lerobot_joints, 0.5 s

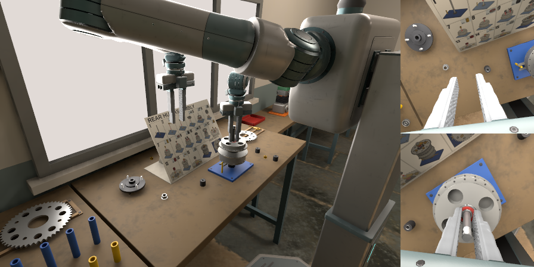R joints 87 6 -107 120 -102 76 -34, 389 53 157, 0 0 -100, -50 -87 0, 20. L joints 120 62 -123 133 96 -77 66, 437 319 297, 0 0 -100, -1 -100 0, 32. Torso joints 869. Base. Camera -228 752 579, 71 -58 -40, -63 -78 1
{"right_j1.pos": 87.1, "right_j2.pos": 6.3, "right_j3.pos": -107.4, "right_j4.pos": 120.0, "right_j5.pos": -101.8, "right_j6.pos": 76.3, "right_j7.pos": -34.3, "right_grip.pos": 15, "left_j1.pos": 120.1, "left_j2.pos": 62.2, "left_j3.pos": -122.9, "left_j4.pos": 133.1, "left_j5.pos": 96.0, "left_j6.pos": -76.5, "left_j7.pos": 65.7, "left_grip.pos": 25, "t1.pos": 868.8, "forward.pos": 0.0, "left.pos": 0.0, "turn_left.pos": 0.0}

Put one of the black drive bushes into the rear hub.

{"right_j1.pos": 89.4, "right_j2.pos": 7.8, "right_j3.pos": -105.3, "right_j4.pos": 121.6, "right_j5.pos": -99.3, "right_j6.pos": 77.0, "right_j7.pos": -34.9, "right_grip.pos": 40, "left_j1.pos": 120.5, "left_j2.pos": 62.3, "left_j3.pos": -122.8, "left_j4.pos": 133.4, "left_j5.pos": 96.2, "left_j6.pos": -76.7, "left_j7.pos": 66.0, "left_grip.pos": 25, "t1.pos": 868.1, "forward.pos": 0.0, "left.pos": 0.1, "turn_left.pos": 0.0}
